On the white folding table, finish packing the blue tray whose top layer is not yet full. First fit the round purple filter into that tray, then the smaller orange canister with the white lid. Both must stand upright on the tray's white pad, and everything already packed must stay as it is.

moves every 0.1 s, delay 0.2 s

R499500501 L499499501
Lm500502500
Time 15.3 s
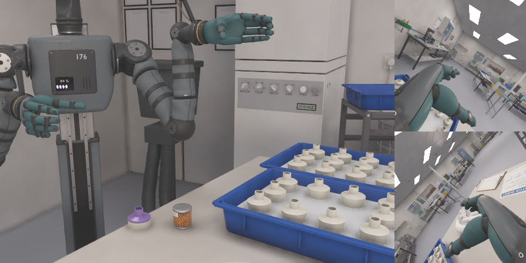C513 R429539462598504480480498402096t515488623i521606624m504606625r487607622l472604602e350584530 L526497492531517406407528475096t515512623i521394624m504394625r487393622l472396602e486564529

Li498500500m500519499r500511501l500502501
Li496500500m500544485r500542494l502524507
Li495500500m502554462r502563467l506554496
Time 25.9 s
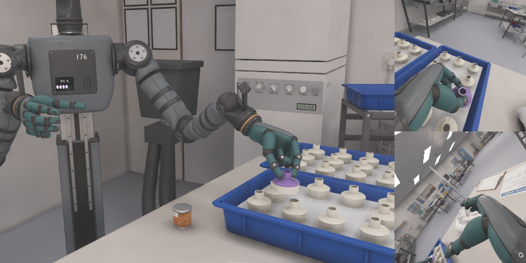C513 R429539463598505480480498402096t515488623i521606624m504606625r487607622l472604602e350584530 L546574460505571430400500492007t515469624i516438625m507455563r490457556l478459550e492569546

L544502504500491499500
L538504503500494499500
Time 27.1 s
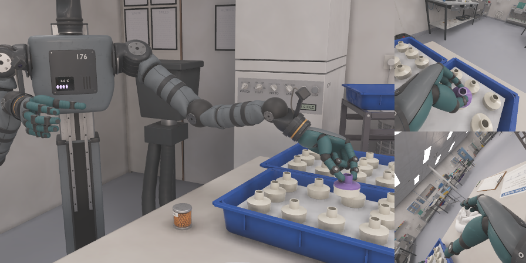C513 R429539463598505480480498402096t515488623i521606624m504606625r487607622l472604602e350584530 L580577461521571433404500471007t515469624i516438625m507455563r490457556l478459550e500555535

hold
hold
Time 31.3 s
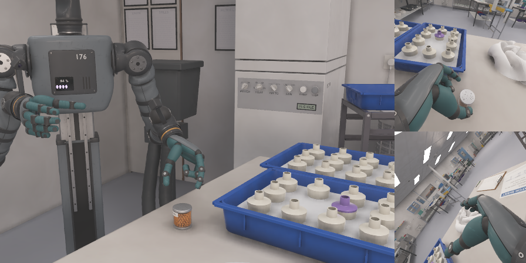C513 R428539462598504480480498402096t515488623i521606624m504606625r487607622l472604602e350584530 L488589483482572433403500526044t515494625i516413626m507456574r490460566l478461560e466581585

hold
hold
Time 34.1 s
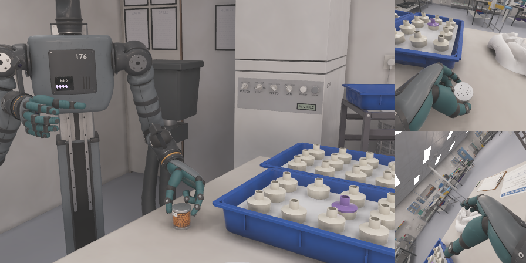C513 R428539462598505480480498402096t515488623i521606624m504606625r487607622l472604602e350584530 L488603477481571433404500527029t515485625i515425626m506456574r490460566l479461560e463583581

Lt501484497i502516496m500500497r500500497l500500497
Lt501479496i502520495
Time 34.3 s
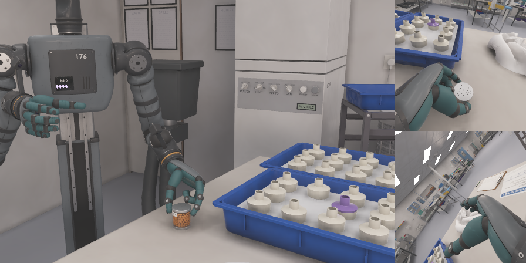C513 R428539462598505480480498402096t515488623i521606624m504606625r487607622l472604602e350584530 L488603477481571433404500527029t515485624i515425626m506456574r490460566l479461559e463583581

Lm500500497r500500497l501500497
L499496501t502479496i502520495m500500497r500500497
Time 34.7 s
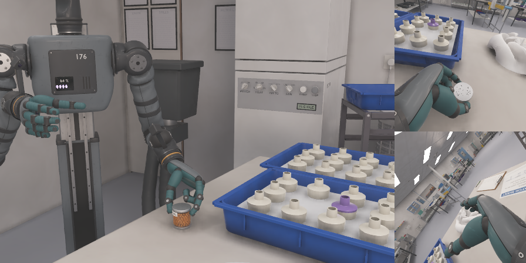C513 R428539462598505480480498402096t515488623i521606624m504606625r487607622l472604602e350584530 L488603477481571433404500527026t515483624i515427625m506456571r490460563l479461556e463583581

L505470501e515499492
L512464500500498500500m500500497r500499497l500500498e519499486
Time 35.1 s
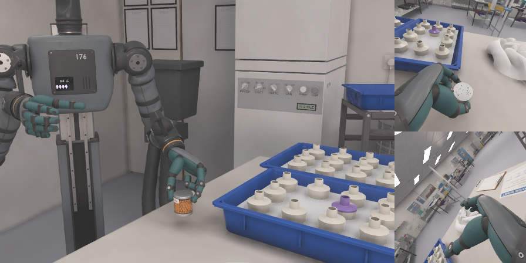C513 R428539462598505480480498402096t515488623i521606624m504606625r487607622l472604602e350584530 L490593477481571433404500527026t515483624i515427625m506456567r490460559l479461554e466582580

L537469500500491500500m500499498r499499498e521496476
L542477500500490500500e521494479
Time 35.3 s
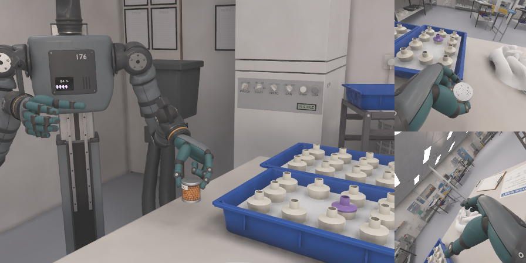C513 R428539462598505480480498402096t515488623i521606624m504606625r487607622l472604602e350584529 L496584476485571432402500522026t515483624i515427625m506456565r490459558l479460553e471582576

L546484500500490500500
L547489500500489499500m500499499r500498499l500499499
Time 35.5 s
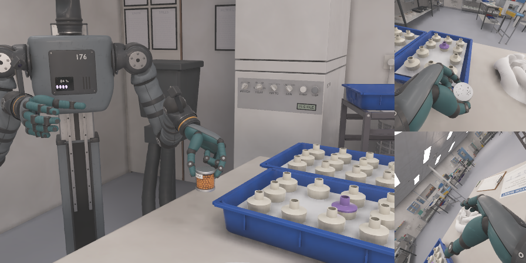C513 R428539462598505480480498402096t515488623i521606624m504606625r487607622l472604602e350584529 L503579476488571431401500517026t515483624i515427625m506456564r490459557l479460552e475581570

L548493500500489499500
L548496500500489500500
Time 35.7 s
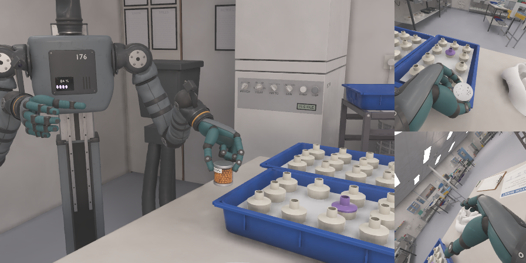C513 R429539462598505480480498402096t515488623i521606624m504606625r487607622l472604602e350584529 L516575476495572430400500507026t515483624i515427625m506455563r490459556l478460551e479580566

L548498500500489500500e516490486
L548500500500490499500e516489487
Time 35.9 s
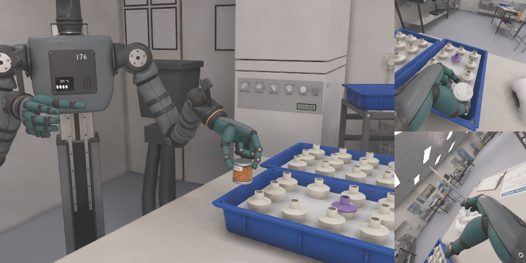C513 R429539462598505480480498402096t515488623i521606624m504606625r487607622l472604602e350584530 L527574475501572430400500499027t515483624i515427625m506455563r490457556l478459551e483578563

L549501500500490499500e515488486
L545502500500491499500
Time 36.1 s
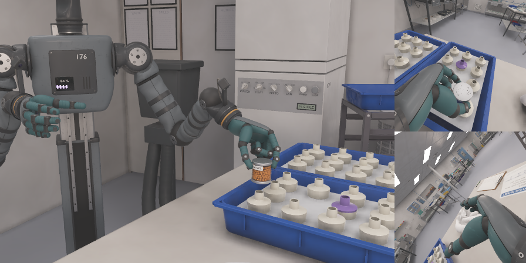C513 R429539462598505480480498402096t515488623i521606624m504606625r487607622l472604602e350584530 L538574475506572431400499491027t515483624i515427625m506455563r490457556l478459551e486576560

L539503500500493499500
L531504500500496499500
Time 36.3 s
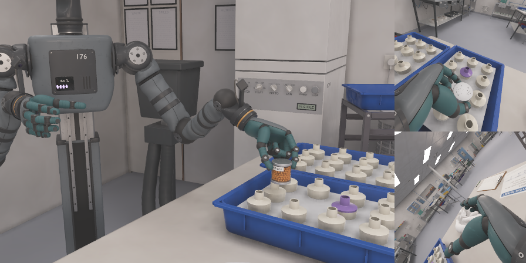C513 R429539463598505480480498402096t515488623i521606624m504606625r487607622l472604602e350584530 L547575475510572431401499485027t515483624i515427625m506455563r490457556l478459551e490573557

L521504500500498499500
L511503501
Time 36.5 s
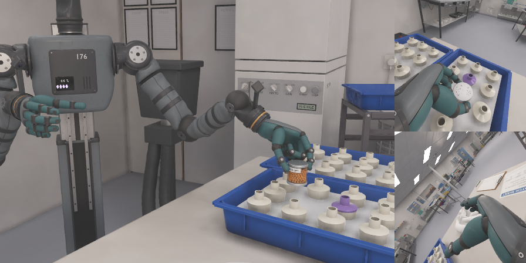C513 R429539462598505480480498402096t515488623i521606624m504606625r487607622l472604602e350584530 L558576474514572432402500479027t515483624i515427625m506455563r490457556l478459551e492571554

L504501501
hold
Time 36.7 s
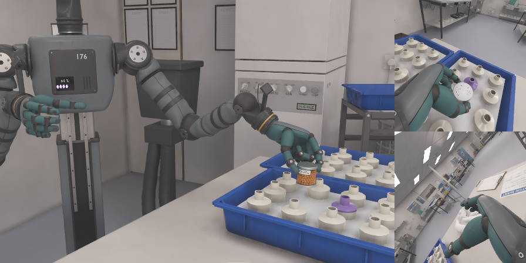C513 R429539462598505480480498402096t515488623i521606624m504606625r487607622l472604602e350584530 L562577474515572432402500479027t515483624i515427625m506455563r490457556l478459551e494569552

hold
hold
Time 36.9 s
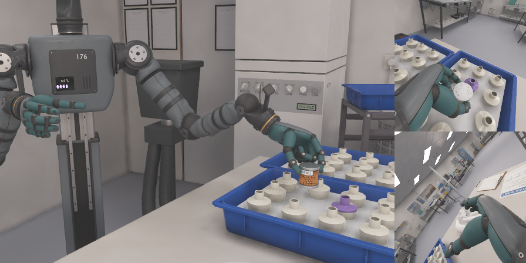C513 R429539462598505480480498402096t515488623i521606624m504606625r487607622l472604602e350584530 L563577474515572432402500479027t515483624i515427625m506455563r490457556l478459551e494569552

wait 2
L497500501
hold
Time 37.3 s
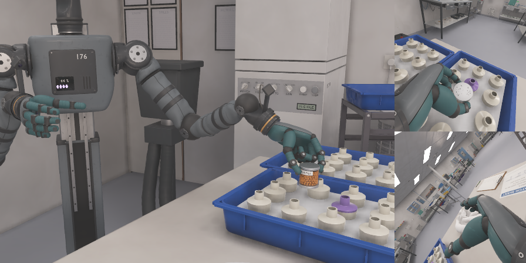C513 R429539462598505480480498402096t515488623i521606624m504606625r487607622l472604602e350584530 L563577474515572432402500479027t515483624i515427625m506455563r490457556l478459551e494569552

hold
hold
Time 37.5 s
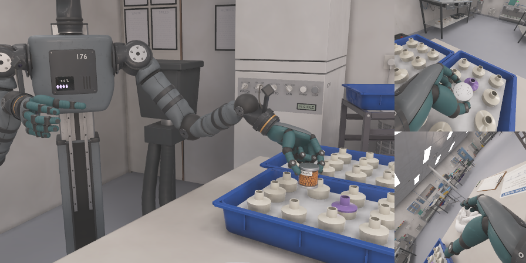C513 R429539462598505480480498402096t515488623i521606624m504606625r487607622l472604602e350584530 L563577474515572432402500479027t515483624i515428625m506455563r490457556l478459551e494569552

L499504500
L499511500
L498517500
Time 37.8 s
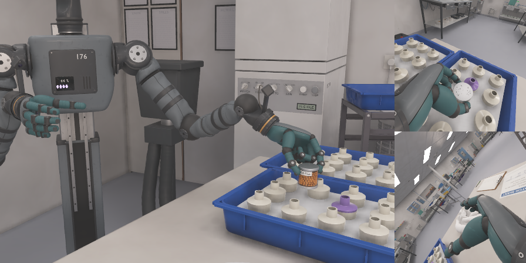C513 R429539462598505480480498402096t515488623i521606624m504606625r487607622l472604602e350584530 L563577474515572432402500478027t515483624i515427625m506455563r490457556l478459551e494569552

L499519501
L499519501
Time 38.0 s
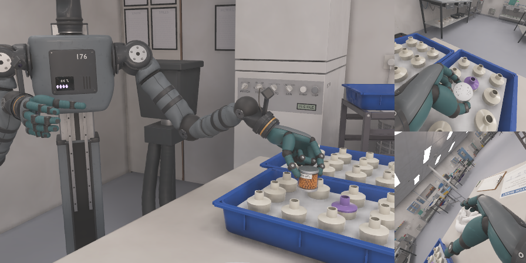C513 R429539462598505480480498402096t515488623i521606624m504606625r487607622l472604602e350584530 L563580474515572432402500479027t515483624i515427625m506455563r490457556l478459551e493570553

L499516500
L499511500
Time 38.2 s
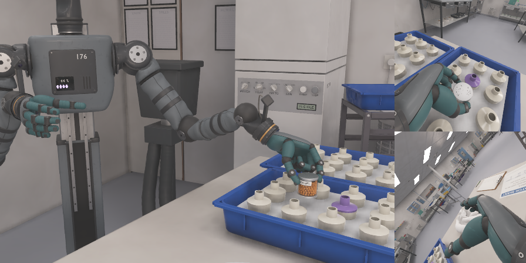C513 R429539462598505480480498402096t515488623i521606624m504606625r487607622l472604602e350584530 L563583474515572432402500479027t515483624i515427625m506455563r490457556l478459551e492571553

L499506501
L499502501
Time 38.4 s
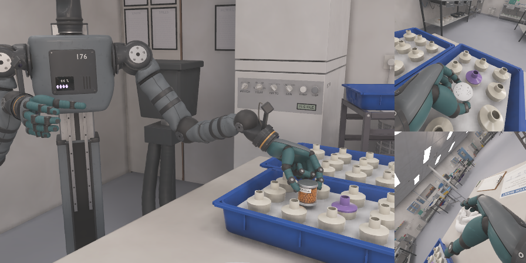C513 R429539462598505480480498402096t515488623i521606624m504606625r487607622l472604602e350584530 L563588474515572432402500479027t515483624i515427625m506455563r490457556l478459551e491572553

L498500501
hold
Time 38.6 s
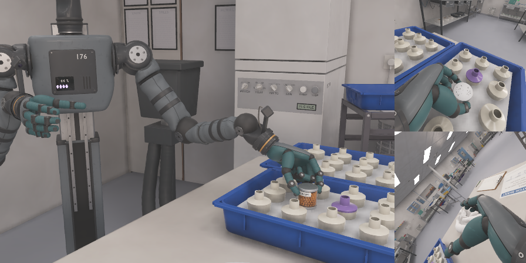C513 R429539462598505480480498402096t515488623i521606624m504606625r487607622l472604602e350584530 L563590474515572432402500479027t515483624i515428625m506455563r490457556l478459551e490572553

hold
Lt500484498i502515497
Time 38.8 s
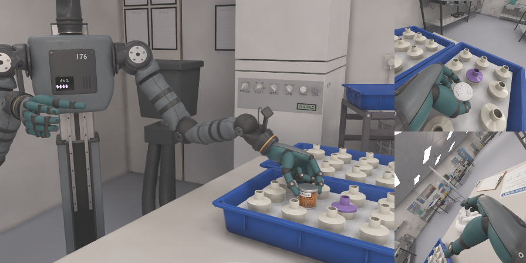C513 R429539462598505480480498402096t515488623i521606624m504606625r487607622l472604602e350584530 L563590474515572432402500479027t515483624i515427625m506455563r490457556l478459551e490572553

L499499500t500495499i501505499
Lt500501500i500499500
L499498501t500501500i500499500
L499493501t500502500i500499500
L499487501t500502500i500498500
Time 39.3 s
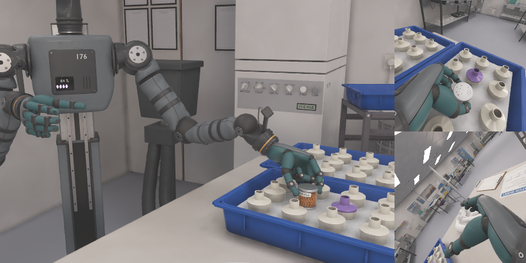C513 R429539462598505480480498402096t515488623i521606624m504606625r487607622l472604602e350584530 L563590474515572432402500479029t515485624i515426625m506455563r490457556l478459551e490572553

L499476500t500505500i500493500m500501502r500501501l500501501e508494499
L498469502t500510500i500488500m500501505r500501502
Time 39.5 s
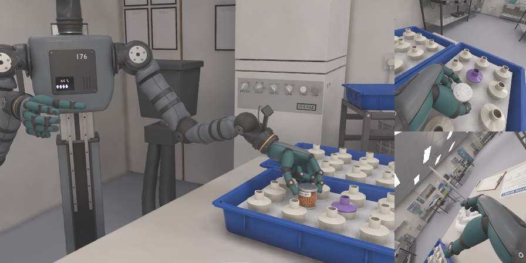C513 R429539462598505480480498402096t515488623i521606624m504606625r487607622l472604602e350584530 L563589474515572432402500479030t515485624i515425625m506455563r490457556l478459551e490572553

L493462506i500488500m500500506r500502506l501502505
L486459511m500500506r500501504l501501504
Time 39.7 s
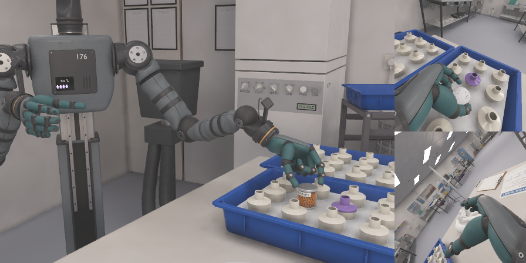C513 R429539462598505480480498402096t515488623i521606624m504606625r487607622l472604602e350584530 L563583474515572432402500478035t515489624i515421625m506455564r490458556l478459551e492571553

L478463517m500500505r500503504
L471471522m500501505r500502503l500500504
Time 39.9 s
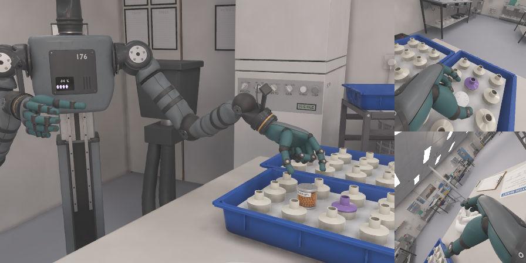C513 R429539462598505480480498402096t515488623i521606624m504606625r487607622l472604602e350584530 L561577475515572432402500478044t515494624i515414625m506456567r490458558l478460553e493570553

L471479523r500501503e498504515
L474484520l500500503
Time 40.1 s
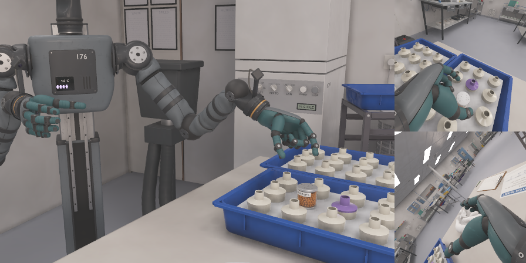C513 R429539462598504480480498402096t515488623i521606624m504606625r487607622l472604602e350584530 L556567480516572432402501478048t515496624i515411625m506456571r490460562l478461555e494570555

L481488515r500500502
L487493510r500499502
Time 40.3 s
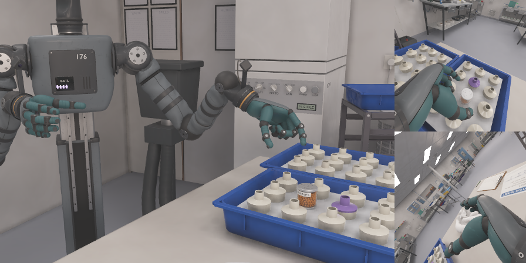C513 R429539463598504480480498402096t515488623i521606624m504606625r487607622l472604602e350584530 L551563484516572432402501478047t515496624i515411625m506456574r490461563l478461558e493571558

L493497505l501500501
hold
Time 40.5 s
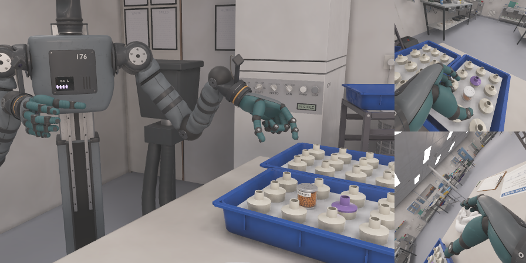C513 R429539463598505480480498402096t515488623i521606624m504606625r487607622l472604602e350584530 L546560488516572432402501478047t515496624i515411625m506456574r490461565l478461559e493572560

hold
hold
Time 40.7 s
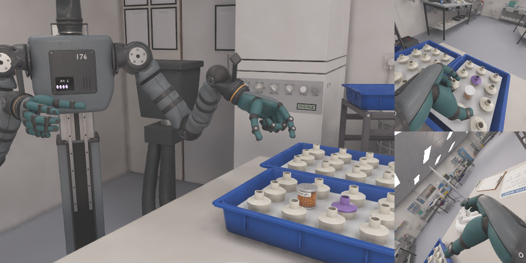C513 R429539462598505480480498402096t515488623i521606624m504606625r487607622l472604602e350584530 L545560488515572432402500478047t515496624i515411625m506456574r490460566l479461559e492572561

hold
hold
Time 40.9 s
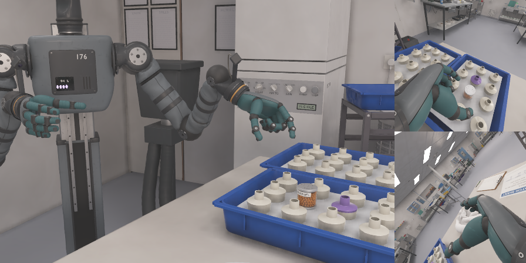C513 R429539462598505480480498402096t515488623i521606624m504606625r487607622l472604602e350584530 L545560488515572432402500478047t515496624i515411625m506456574r490460566l479461560e492572561

hold
hold
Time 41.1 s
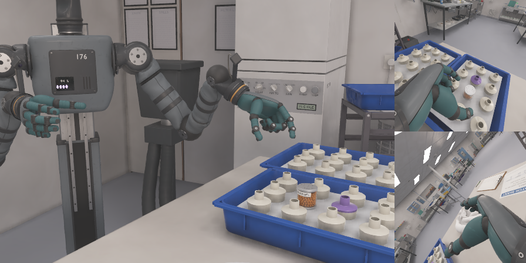C513 R429539462598505480480498402096t515488623i521606624m504606625r487607622l472604602e350584530 L545560488515572432402500478047t515496624i515411625m506456574r490460566l479461560e492572561

hold
hold
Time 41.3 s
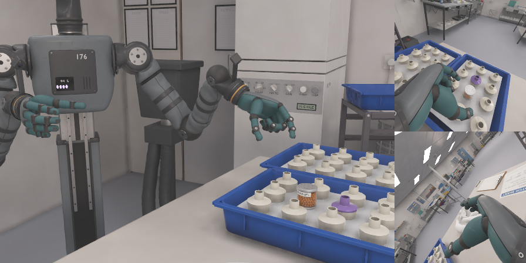C513 R429539462598505480480498402096t515488623i521606624m504606625r487607622l472604602e350584530 L545560488515572432402500479047t515496624i515411625m506456574r490460566l479461560e492572561

done
